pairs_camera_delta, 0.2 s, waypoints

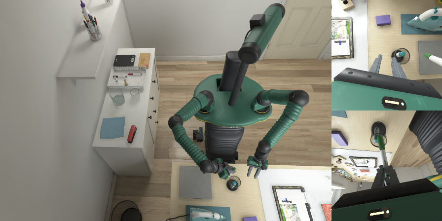R 414 371 1315, 74 26 61, -28 -72 64, 16. L 552 415 1351, -4 81 59, -95 -21 22, 32. Base. Camera 1544, -7 -56 -83

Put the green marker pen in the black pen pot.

R: position x=+35 y=+12 z=+10 rotation rx=+5.5 ry=+7.4 rz=+1.8 grip=-15 | L: position x=+39 y=-15 z=-14 rotation rx=+0.3 ry=+0.0 rz=+0.0 | base forward=+0 left=+0 turn_left=+0.0
